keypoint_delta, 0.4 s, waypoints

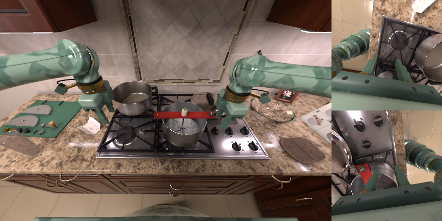R 224 349 289, -1 100 0, 0 0 -100, 44. L -223 316 292, 0 100 0, 1 0 100, 51. Base. Head 0 45. Camera 595, 0 71 71, 100 0 0

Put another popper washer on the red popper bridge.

R498500500501499500501499500 L498500500501501500501501500 B503592498
